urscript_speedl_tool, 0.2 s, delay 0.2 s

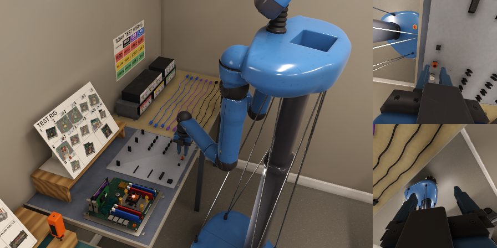R 324 1082 1772, 0 100 0, 77 0 64, 94. L 36 1127 1328, 1 100 0, -95 0 32, 28. Base. Camera 1178, 3 58 82, 100 -5 0

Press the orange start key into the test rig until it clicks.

speedl(in_tool([0.000, 0.000, 0.000, 0.00, 0.00, 0.00]), a=5) # right
rq_move(0) # right
speedl(in_tool([0.005, -0.004, 0.055, 0.00, 0.00, 0.00]), a=5) # left
rq_move(180) # left
set_base([0.000, 0.000, 0.00])
